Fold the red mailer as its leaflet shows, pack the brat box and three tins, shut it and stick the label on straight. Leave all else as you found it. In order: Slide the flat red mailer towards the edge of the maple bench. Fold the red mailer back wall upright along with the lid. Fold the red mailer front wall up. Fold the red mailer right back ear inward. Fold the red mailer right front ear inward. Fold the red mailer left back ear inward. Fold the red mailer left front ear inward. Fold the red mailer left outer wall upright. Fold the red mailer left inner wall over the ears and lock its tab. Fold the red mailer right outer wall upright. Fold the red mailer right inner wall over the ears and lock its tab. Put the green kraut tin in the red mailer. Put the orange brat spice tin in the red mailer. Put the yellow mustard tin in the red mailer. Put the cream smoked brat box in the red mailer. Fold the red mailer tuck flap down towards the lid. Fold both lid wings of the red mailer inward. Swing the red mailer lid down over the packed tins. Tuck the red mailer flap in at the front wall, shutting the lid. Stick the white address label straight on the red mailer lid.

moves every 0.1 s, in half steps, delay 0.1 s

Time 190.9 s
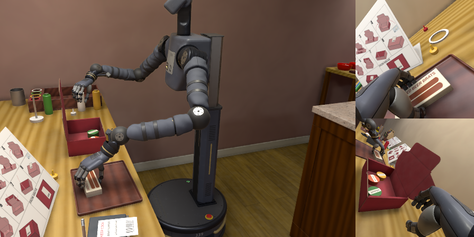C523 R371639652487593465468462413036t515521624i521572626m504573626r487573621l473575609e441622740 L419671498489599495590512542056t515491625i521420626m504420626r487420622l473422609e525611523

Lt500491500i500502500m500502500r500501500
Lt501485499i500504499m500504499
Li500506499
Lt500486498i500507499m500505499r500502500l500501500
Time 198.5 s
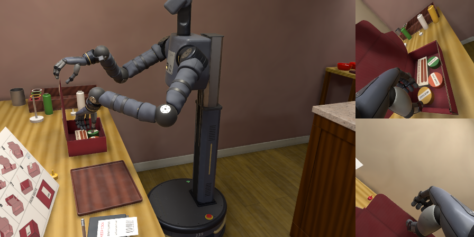C523 R370592586451583473428444459033t515523624i521571626m504571625r487571621l473573609e421608678 L401647572496600501569503427032t515477625i521430625m504430626r488429622l473427609e492611530

L523498472497538497500
L523498472499536496500
L520502472500534497500
L516520478499526499500
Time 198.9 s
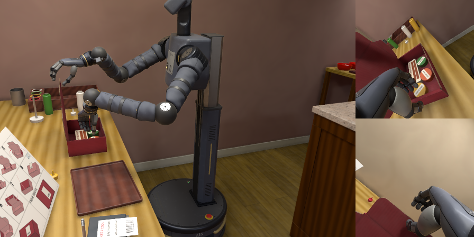C523 R368592583451583472428444459033t515523624i521571626m504571625r487571621l473573609e421607675 L406647566499600500546501411032t515477625i521430625m504430626r488429622l473427609e492609528

L509538486499516499500
L506544495499508499500
L503538497e500506503
L500534500
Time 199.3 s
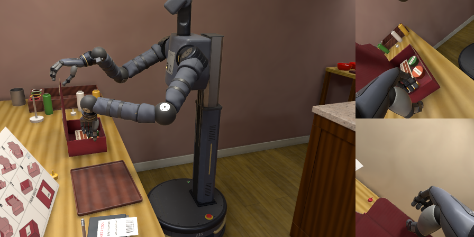C523 R368592583451583472428444459033t515523624i521571626m504571625r487571621l473573609e421607676 L409653562500600500533500406032t515477625i521430625m504430626r488429622l473427609e491610529

L502542496m500498501
L502544493m500496501
Li500498502
Li500496503m500494502
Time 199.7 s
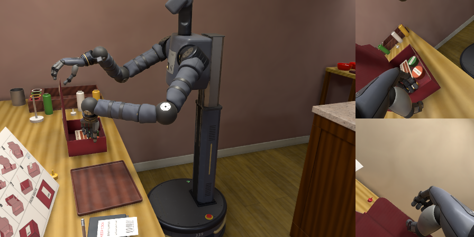C523 R369592584451583472428444459033t515523624i521571626m504571625r487571621l473573609e421607676 L409654563497600502533503406028t515477625i521433623m504434624r488430622l473427609e491610529

Lm500493503
Lm500492503
Li500495503
R491504492 Li500494503
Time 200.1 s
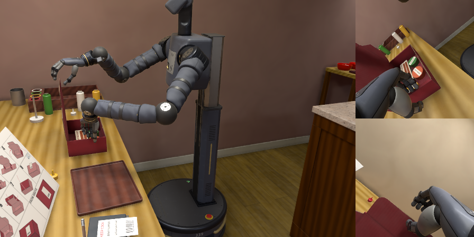C523 R369592584451583472428444459033t515523624i521571626m504571625r487571621l473573609e421607676 L409654563498600503533504406029t515477625i521433624m504431625r488430622l473427609e491610529

R488506489 Lm500494502
R488506489 Li499493502
R491506492 Li499492502m500497501
Li499491502m500503499
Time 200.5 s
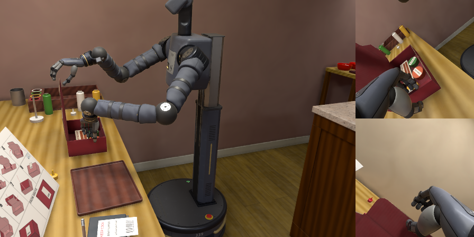C523 R369592583451583472428444459033t515523624i521571626m504571625r487571621l473573609e421607675 L409654563498600503533504406032t515477625i521433625m504425627r488430622l473427609e491610529

L502544493m500504499
Li500490502
R492512494 L502538493
R492526494 L505526490i500489503m500502500
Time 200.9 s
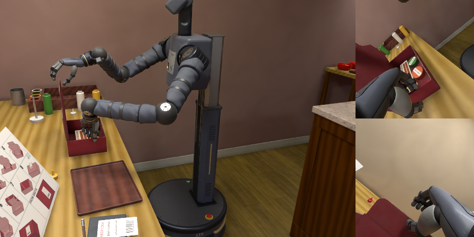C523 R369592583451583472428444459033t515523624i521571626m504571625r487571621l473573609e421607675 L409654563498600503533504406031t515477625i521433625m504428626r488430622l473427609e491610529

R493538495 L505516490m500502499
R496540496 L505516493m500504499
R500532497500498500500 Li501491501m500506498
R500518500 Lm500508498
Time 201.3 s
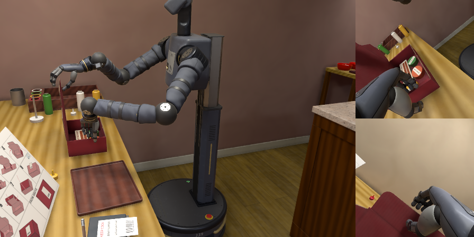C523 R368599582451583472428444459033t515523624i521571626m504571625r487571621l473573609e423610676 L409653562499600502533502406034t515477625i520429627m504425627r488430622l473427609e492610529

Lm500509497
R497502497 Lm500510497
Rt500504500i500494500m500495500r500496500l500495500 Lm500510497
Li501493500m500502499
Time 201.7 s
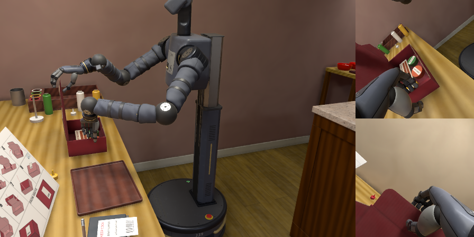C523 R368601582451583472428444459033t515523624i521571626m504571625r487571621l473573609e423611677 L409653562499600501533502406031t515477625i521428626m504433624r488430622l473427609e492610529

Ri500494500m500495500r500496500l500495500 Li501495500m500497501
Rt500503500i500494500m500495500r500496500l500495500 Lm500496502
Rt500503500i500494500m500495500r500496500l500495500 Li501497501
Rt499503501i500494500m500495500r500496500l500495500 Li501497501
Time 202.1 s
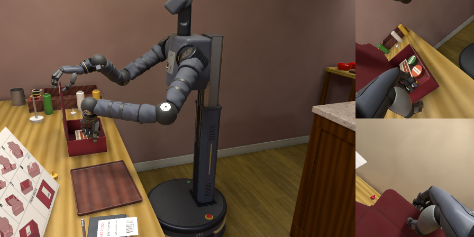C523 R368601582451583472428444459020t516528624i521562626m504564625r487565621l473566609e423611677 L409654562499600501533502406033t515477625i521427625m504431625r488430622l473427609e492610529

Rt499503501i500494500m500495500r500496500l500495500 Li501498501
Rt500504500i500494500m500495500r500496500l500495500
Rt500506500i500493500m500495500r500495500l500495500 Li501499501
Ri500497500m500495500r500495500l500495500
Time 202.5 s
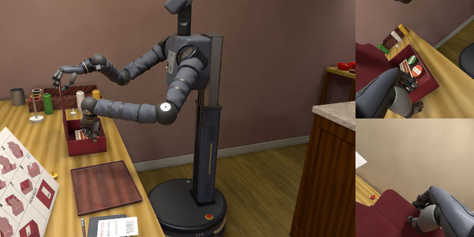C523 R368601582451583472428444459010t515531625i521556626m504557625r487560621l473559609e423611677 L409654562499600501533502406033t515477625i521428626m504430626r488430622l473427609e492610529

Rt500501500i500498499m500495500r500495500l500495500 Li501499501
Rt501509497i500491497m500499499r500491500l500492500 Li501499501
Rt502524492i499486495m500497498r500491500 Li501500501
Rt504537484i498481492m501495496 Li501500500
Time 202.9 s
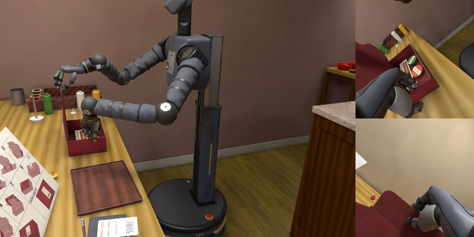C523 R368600582452583472428444459008t515529625i521553626m504553625r487551622l472552609e423611677 L409653562498600501533502406032t515477625i521428626m504430626r488430622l473427609e492610529

R497506500498500504500t505541481i498481491m501493496
R497508500492500515500m500496498 Li501500500
R504510502487500525500 Li501501500
R517516507487500525500t504536483
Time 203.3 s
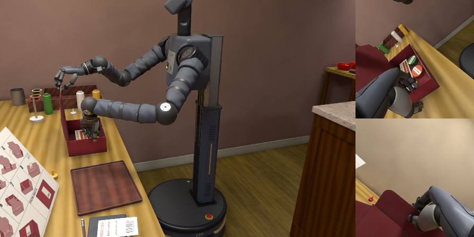C523 R368601582447579469431438461000t515535624i521551625m504549622r487547621l473549609e424613678 L409654562498600501533502406032t515477625i521429625m504430626r488430622l473427609e492610529

R526522509489500521500t504535483m501497498l501498499 L503516497
R528528510490500516500t504534483m501496497r501496498e522536531
R526534509494498511500 Li501502501
R519542507t504531485m500494497r502495497
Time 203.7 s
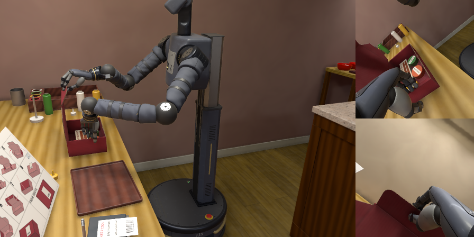C523 R374603585436568464441427466000t515538623i521551625m505550622r487547622l473549609e428621683 L409654562498600501533502406032t515477625i521429625m504431626r488430622l473427609e492609529

R515550505500500500500t502519492i499488495m500496498r501497499l500499500 Li501502500
R513554502t500502500i500497499m500499500r500499500l500501500
R511554504502504496500t500498500i500501499m500501500r499501500l499502500
R510548505503506495500t500498500i500503500m500503501r500503500l500504500 Li501502500
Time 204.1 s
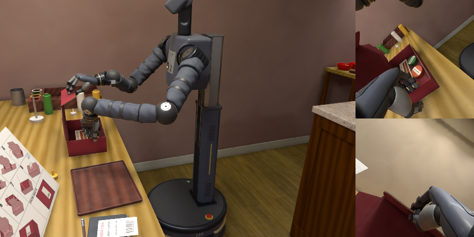C523 R379609586435566463443425467000t515536624i521552626m505551622r487548622l473549609e432626687 L409654562498600501533502406032t515477625i521429625m504431626r488430622l473427609e492609529

R510546505503506492500t500498499i500503500m500503500r500503500l500505500 L502516496497500497500m500499500
R505546503t500497499i500507499m500505500r500506499l500508500 Li500502500
R501548501503502495500t500494499i500512499m500510501r501515498l499515500 Li500503500
R494550500i499512499m500511502r502514498e507510507
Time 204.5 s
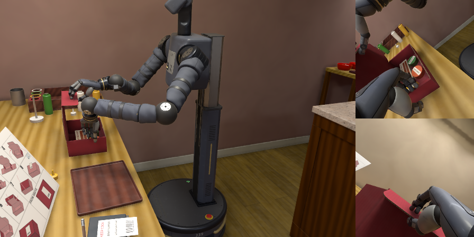C523 R382616587435568466440427468016t515528624i521560625m505560623r486558622l473557609e436630687 L409654562499600501533502406032t515477625i521429625m504430625r488430622l473427609e492609529

R489546496i500506500m500509502l500509500e504506507
R486542493t500501500i500500501r500501500e505506503
R488534495t500502501r500498501e504504502
R492524497i500498500m499496500r500497501
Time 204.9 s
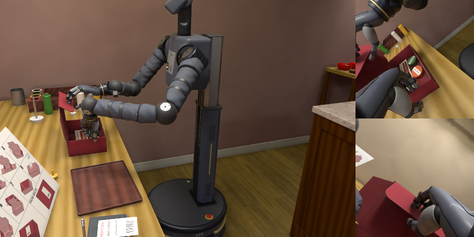C523 R380623587435569466440427467029t515526624i521568626m504574626r488568621l473568609e437631688 L409654562499600501533502406031t515477625i521430625m504430625r488430622l473427609e492610529

R495514497m499494500
Rm499493500
Rm500493499 Lm500499500
Rm500494499 Li500503500
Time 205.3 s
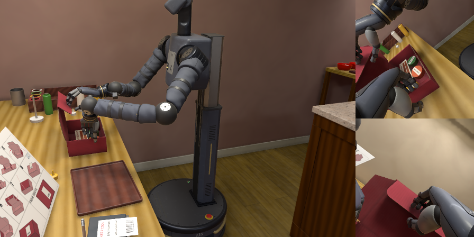C523 R380625587436569466440427467025t515528625i521566625m503570626r488566622l473568609e438631689 L409654562499600501533502406032t515477625i521430625m504430625r488430622l473427609e492610529

R501500499m501495499
R514484504
R521466506
R517448504
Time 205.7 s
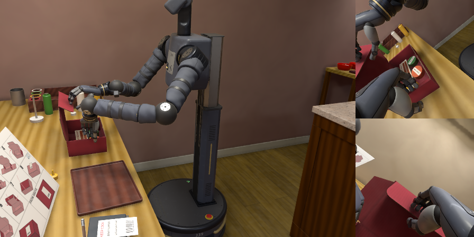C523 R382622588436569466439428467023t515527625i521566625m504565625r488566622l473568609e438632689 L409654562499600502533502406032t515477625i521430625m504430625r488430622l473427609e492610529

R505438506500500494500t500496500i500504500m500504500r500504500l500504500
R492438515501498489500m500505500e472472498
R483450529503496482500m500505501e465470512 L503506492
R474470547503496473500e467474526 L505486488i499503499
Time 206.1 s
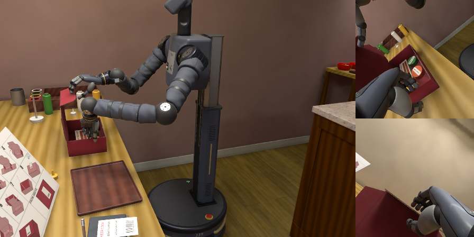C523 R384610590439572466436430467029t515525625i521569625m504568625r488569622l473571609e434628688 L409654562499600502533502406032t515477625i521430626m504430625r488430622l473427609e492610529

R470484556504494465500m500501500e465470539 L504462483499494499500
R471488561504494462500e462464544 L497440487501482499500i500499500
R472490562504494465500e468466542 L494442490506470498500
R471490561504494465500 L492454491509464498500
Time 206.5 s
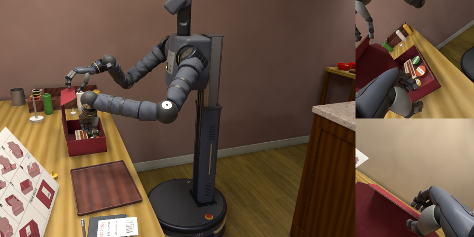C523 R378606603462586466422451462031t515524625i521570625m504570625r488570622l473572609e426621695 L409645559500600502542502409031t515477625i521432625m504430625r488430622l473427609e493607526

R469490559504494462500 L491464490509464498500i500499500
R469492559504494462500 L489470488507464496500
R465494560504494465500 L489470488509464498500
R459498560504494465500 L491472490509464498500
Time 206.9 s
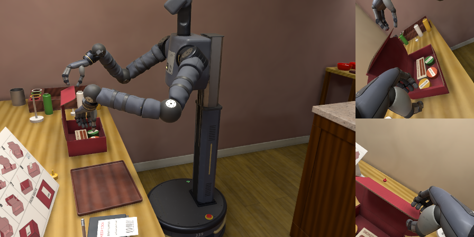C523 R372604616488594468413475457031t515524625i521570625m504570625r488570622l473572609e421615702 L407637557501600509565506424032t515477625i521430625m504430625r488430622l473427609e496604524

R447510552503494468500 L492472491509464498500
R429530531501496480500 L491472490509464498500
R423540512501498492500 L491472487509464498500
R436536503 L492470488509464498500
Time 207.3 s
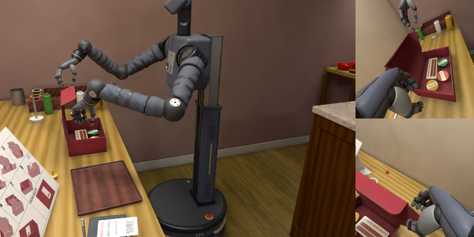C523 R359608625508595469412492454031t515524625i521570625m504570625r488570622l473572609e418610705 L405630555500599515583509445032t515477625i521430625m504430625r488430622l473427609e500603522

R460524500 L492470488509464498500
R483512499 L492470491509464498500
L492470491509464498500
L492470488509464498500
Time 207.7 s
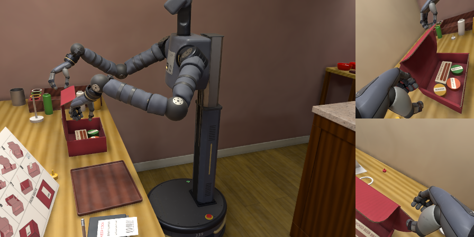C523 R352613625509595469412493453031t515524625i521570625m504570625r488570622l473572609e417608703 L403624553496598521595510470032t515477625i521430625m504430625r488430622l473427609e502601520

L491470490509464498500e505484493
L491470490509464498500
L486470491509464498500
L478472490507464496500
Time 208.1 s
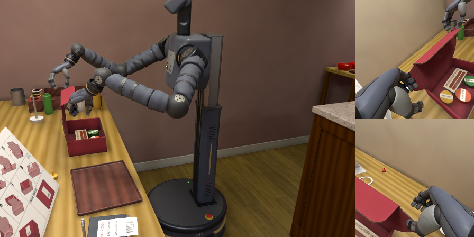C523 R352613625508595469412493453031t515524625i521570625m504570625r488570622l473572609e417608703 L401617550491596526600510498032t515477625i521430625m504430625r488430622l473427609e503598519

L458476492507468496500
R500500500 L431482494506476498500
L418490498504486499500
L428496500
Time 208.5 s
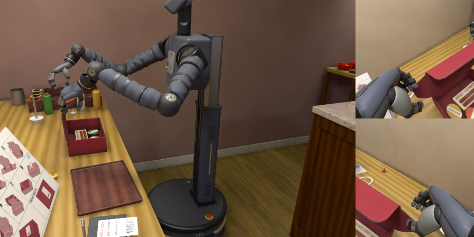C523 R352612625508595469412492453031t515524625i521570625m504570625r488570622l473572609e417608703 L390612549488595529598507519032t515477625i521430625m504430625r488430622l473427609e495598522

L453500501
L482498500499500501500
hold
L501500499
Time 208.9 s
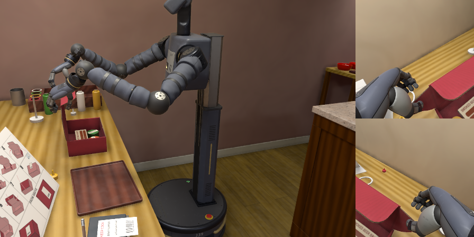C523 R352613625508595469412492453031t515524625i521570625m504570625r488570622l473572609e417608703 L381612549488595529598507520032t515477625i521430625m504430625r488430622l473427609e485597526

hold
hold
hold
R503498503
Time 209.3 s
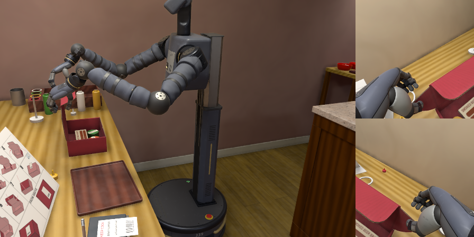C523 R352613625508595469412493453031t515524625i521570625m504570625r488570622l473572609e417608703 L381612549487595529598507520032t515477625i521430625m504430625r488430622l473427609e485597526

R507496505
hold
hold
R501500501
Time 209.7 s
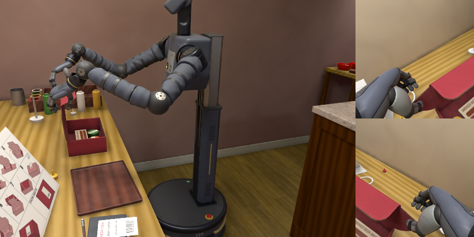C523 R353612626508595469412492453031t515524625i521570625m504570625r488570622l473572609e417608704 L381612549487595529598507520032t515477625i521430625m504430625r488430622l473427609e485597526

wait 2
R500514500 L500514500
R497532500 L497530500
R497544500 L497544500500502500500
R497546500 L497548500
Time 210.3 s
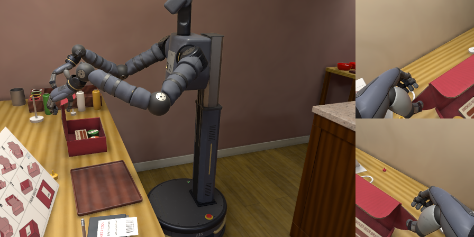C523 R353615626508595469412493453031t515524625i521570625m504570625r488570622l473572609e418610704 L381615549487595529598507520032t515477625i521430625m504430625r488430622l473427609e485599526

R500542500 L497542500500502500500
R500534500 L497534500
R499520501 L500518500
hold
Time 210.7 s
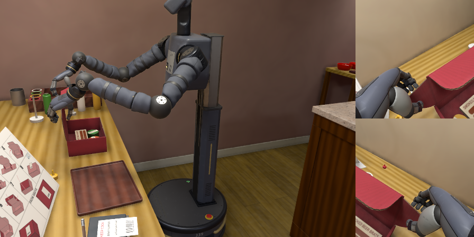C523 R353623626508595469412493453031t515524625i521570625m504570625r488570622l473572609e421614705 L380624549488595529598507519032t515477625i521430625m504430625r488430622l473427609e487602527

hold
Rt500505500i500496500m500496500r500495500l500496500 Lt500495500i500504500m500504500r500505500l500503500
Rt500506500i500495500m500495500l500495500 Lt500494500m500505500l500504500
Rt500506500i500495500m500495500r500495500l500495500 Lt500494500i500505500m500505500r500506500l500505500
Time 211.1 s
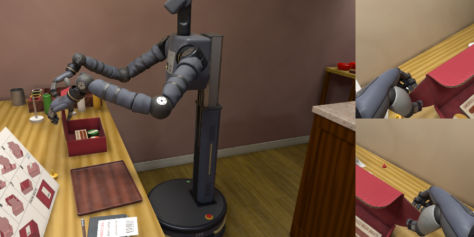C523 R352625626508595469412493453027t515526625i521568625m504568625r488567622l473570609e421614705 L380625549488595529598507519027t515474625i521432625m504432625r488432622l473429609e487603527

Rt500505500i500495500m500495500r500495500l500495500 L500500500t500495500i500505500m500505500r500506500l500505500
Rt500505500i500495500m500495500r500495500l500496500 Lt500495500i500505500m500505500r500506500l500505500
Rt500505500i500495500m500495500r500494500l500496500 Lt500495500i500505500m500505500r500506500l500506500
Rt500505500i500495500m500495500r500494500l500496500 Lt500495500i500505500m500505500r500506500l500506500
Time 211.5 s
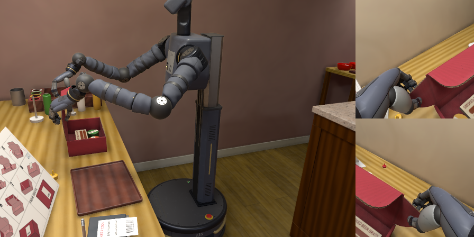C523 R352625626508595469412492453013t515533625i521561626m504562625r488561622l473564609e421614705 L380625549488595529598507519014t515467625i521439625m504438625r488440622l472436609e487603527

Rt500505500i500494500m500495500r500494500l500496500 Lt500495500i500505500m500505500r500506500l500506500
Rt500505500i500494500m500495500r500494500l500496500 Lt500495500i500505500m500505500r500506500l500506500
Rt500505500i500494500m500495500r500495500l500496500 Lt500495500i500505500m500505500l500506500
R501500499t500501500m500495500l500496500 L501500501500498500500t500495500i500504500m500505500l500505500
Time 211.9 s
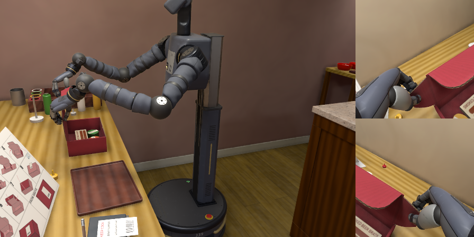C523 R352625626508595469412492453002t515538625i521555626m504555625r488553622l473559609e421614705 L380625549488595529598507519002t515462625i521444626m504445625r488447622l472443610e487603527

R506500500501514499500t501508497i500495498m500499499r500496500l500492500 L505500503500486500500t501492497i500504498m500501499r500503499l500504500
R511500501501528499500t502522491i499489495m500497497 L508500506500472500500t502479491i499511495m500503497
R514500501500536500500t504533484i499484492m500494496r501495498l500496500 L511500506500464500500t504468483i499516492m501507495r501504498
R514498501499538501500t505535482i498482491m500493496r501493497 L511498506500462500500t505466482i499518492m501508496r501505497
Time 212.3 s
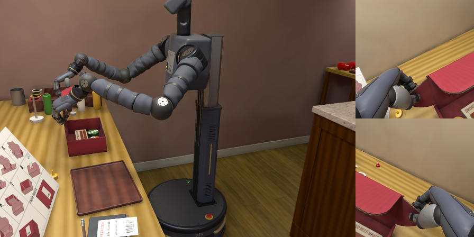C523 R353625626504595469406493466000t515540624i521553626m504553624r487551623l473551609e422615705 L381625549484595527594507532000t515459624i521446625m504447625r487448622l472448610e488603527

R513498499499538501500i496482491m501493496r501492496 L509498508500460500500r501506497e500506503
R514498498499538499500m501493497 L511498509500460500500
R517498498499540499500 L512498511500460500500t505468483
R520498496500540500500m500494497 L512498513500460500500i501518492
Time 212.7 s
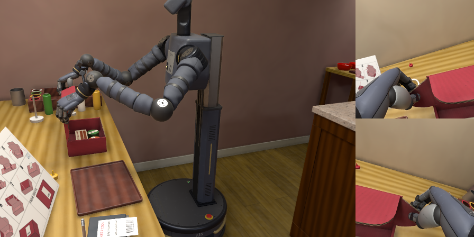C523 R356625627495595469400493494000t516540624i525552625m505552624r487551623l473551609e424619702 L383625550477595521581507558000t514458624i518446625m505447625r487448622l472448610e488605528

R522498494500540500500 L513498518500460500500
R523498490500538500500e499496477 L513498521500462500500
R528498483500536500500e491488481 L511498530501464499500
R531498481497530500500t503527488i495485493m500495498r502494497e494492476 L510498539503470500500t503475488i496514493m500506497r501505498
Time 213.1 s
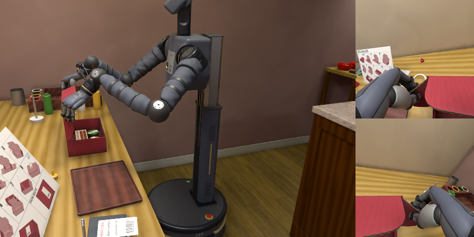C523 R360625626486595472403493523000t516540624i525553625m504552624r487551622l473551609e426620697 L386625553472595513561508579000t516458624i525446626m505447625r488448622l472448610e485608532

R532498482496510501500t501509497i497494498m500498499r500499499e499500496 L513500536503490503500t500491497i498505498m500502499r500501500
R532502488496486501500t499498500i499498499m500501500r499503501l500501500e503506521 L518502529503514503500t499502500i500501499m500498500r500496501l500499500
R527504495494468500500t498497500i500499499m500503500r499506502l500503500e506510540 L519504521503530503500t498503500i501501499m500496500r499493501l500497500
R521504500494460500500t498496500i501499499m500505501r500506501l500504500 L516504512503538503500t497504500i501500499m500494501r500494501l500495500
